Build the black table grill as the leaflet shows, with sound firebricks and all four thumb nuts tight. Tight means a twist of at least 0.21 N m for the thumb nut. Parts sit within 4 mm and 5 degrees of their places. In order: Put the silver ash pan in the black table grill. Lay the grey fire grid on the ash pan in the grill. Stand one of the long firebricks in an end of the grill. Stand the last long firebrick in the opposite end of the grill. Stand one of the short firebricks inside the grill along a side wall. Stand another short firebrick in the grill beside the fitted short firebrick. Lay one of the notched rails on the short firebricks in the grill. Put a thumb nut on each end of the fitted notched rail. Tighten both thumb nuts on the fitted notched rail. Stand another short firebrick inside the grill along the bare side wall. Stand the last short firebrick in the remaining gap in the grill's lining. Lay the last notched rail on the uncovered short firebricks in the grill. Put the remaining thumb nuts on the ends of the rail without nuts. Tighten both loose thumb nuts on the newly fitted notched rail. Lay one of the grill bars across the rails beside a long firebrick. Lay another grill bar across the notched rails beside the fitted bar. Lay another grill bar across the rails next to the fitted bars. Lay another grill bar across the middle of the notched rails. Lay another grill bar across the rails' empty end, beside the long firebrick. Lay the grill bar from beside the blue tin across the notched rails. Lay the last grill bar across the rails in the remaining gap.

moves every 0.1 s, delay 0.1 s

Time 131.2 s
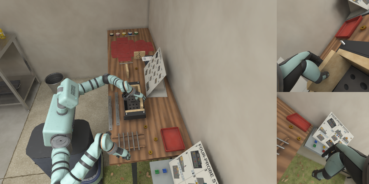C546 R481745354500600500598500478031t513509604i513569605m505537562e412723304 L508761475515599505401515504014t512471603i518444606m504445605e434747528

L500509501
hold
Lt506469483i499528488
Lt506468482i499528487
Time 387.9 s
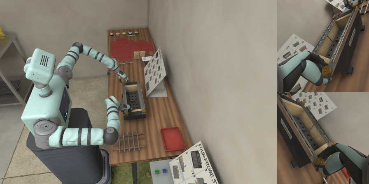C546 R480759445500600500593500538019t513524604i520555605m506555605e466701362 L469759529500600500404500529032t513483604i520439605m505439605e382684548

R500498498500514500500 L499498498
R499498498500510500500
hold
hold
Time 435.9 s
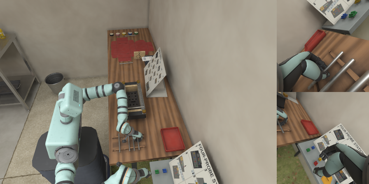C546 R508745327500600500591500541033t513517605i520562605m505562606e427710275 L502788405500600500401500487007t513471605i518451606m503451606e465719472

Lt501493497i500506497m500502498
Lt501493497m500503498
Lt501492497i499507497m500505498
Li499507498
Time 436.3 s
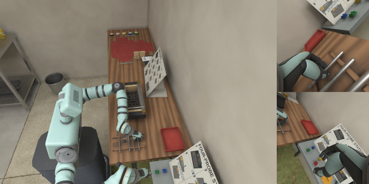C546 R508745327500600500591500541033t513517605i520562605m505562606e427710275 L502788405500600500401500488006t513469604i518452605m503451605e465719472

hold
hold
hold
L500485502500504500500
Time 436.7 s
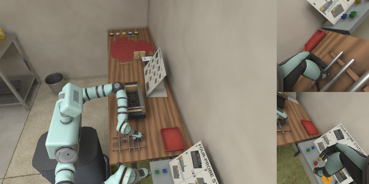C546 R508745327500600500591500541033t513517605i520562605m505562606e427710275 L502788405500600500401500488005t513469604i518452605m503451605e465719472

L502470505500509500500
L505461512501515500500
L509457518501520500500
L512457525501524500500
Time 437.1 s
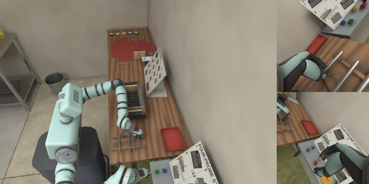C546 R508745327500600500591500541033t513517605i520562605m505562606e427710275 L503778407500600501400500501005t513470604i518452605m503452605e463714478

L512461531501526500500
L511466537501527499500
L510470541501527499500
L506475544502526499500
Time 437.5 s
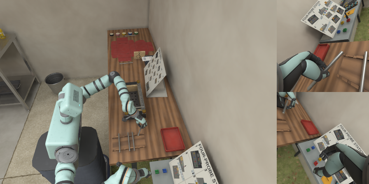C546 R508745327500600500591500541033t513517605i520562605m505562606e427710275 L509761420501600502408500539005t513470604i518452605m503452605e455713496

L502479546502526499500
L497482547501527500500
L492486548501527500500
L486491548501527499500
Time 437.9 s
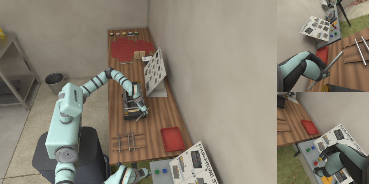C546 R508745327500600500591500541033t513517605i520562605m505562606e427710275 L510752440504600503431500572005t513470604i518452605m503452605e445716511

L480494547501527499500
L475499545501526499500
L472504541501524500500
L475510530501520500500
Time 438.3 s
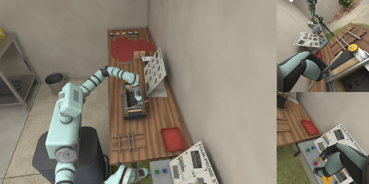C546 R508745328500600500591500541033t513517605i520562605m505562606e427710275 L502749460508600502464501593005t513470604i518452605m503452605e433721522

L481513518501515500500t500492498m501502499
L490509508501508501500
L496503502
L498500500501501501500
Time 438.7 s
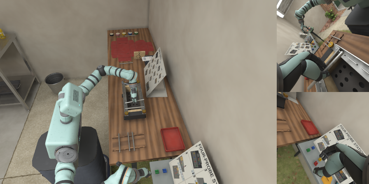C546 R508745328500600500591500541033t513517605i520562605m505562606e427710275 L495754470510600500486501599005t513470604i518453605m504452605e427724526

hold
hold
hold
hold
L499503500500498499500e498500501
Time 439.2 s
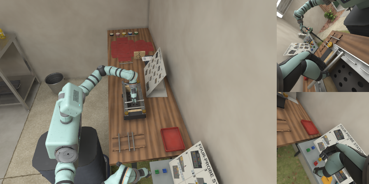C546 R508745328500600500591500541033t513517605i520562605m505562606e427710275 L494754470509600501487500599005t513470604i518453605m504452605e427724526

L498506499500496497500e494499503
L498508499
L498508500
L496504500
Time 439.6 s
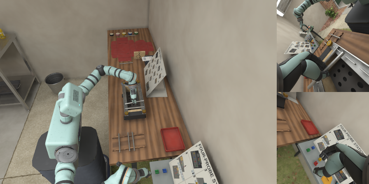C546 R508745328500600500591500541033t513517605i520562605m505562606e427710275 L494757469511599502483500599005t513470604i518453605m504452605e425723527

L494501500
L496502500500499502500
L498504500499500505500
L500504500499500506500
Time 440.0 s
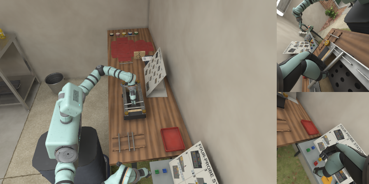C546 R508745328500600500591500541033t513517605i520562605m505562606e427710275 L493759469510599502483500598005t512470604i518453605m504452605e424724528

L501504500499500505500
L500502500500500503500
hold
hold
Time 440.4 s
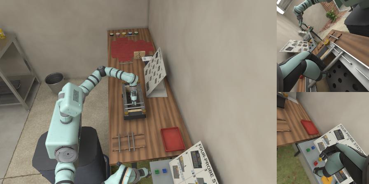C546 R508745328500600500591500541033t513517605i520562605m505562606e427710275 L493761469503600501483500599005t512470604i518453605m504452605e427725526

hold
Lt502491497i500504498
hold
L498497500
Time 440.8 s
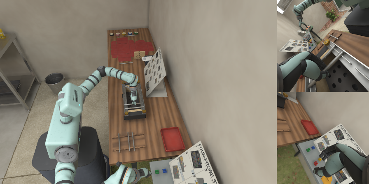C546 R508745328500600500591500541033t513517605i520562605m505562606e427710275 L493761469503600501483500599004t513469604i518453605m504452605e427725526

hold
hold
hold
hold
L499499499t501496499i500502500m500502500
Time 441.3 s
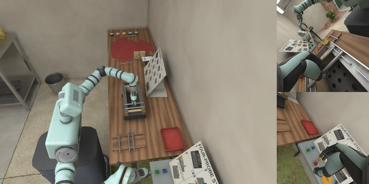C546 R508745328500600500591500541033t513517605i520562605m505562606e427710275 L493761469503600501483500599004t513469604i518453605m504452605e427725526

Lt500501500i500501500m500500501
Li500499500m500499500
Lt500501500i500498500m500498500
Lt500502500i500497500m500497500
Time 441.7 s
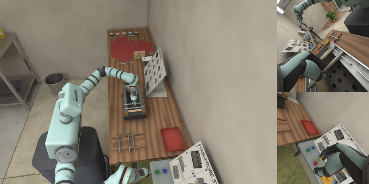C546 R508745328500600500591500541033t513517605i520562605m505562606e427710275 L493761469503600501483500599006t513471604i518453605m504452606e427725526

Lt500502500i500496500m500496500
Lt500505500i500495500m500495500
Li500495500
hold
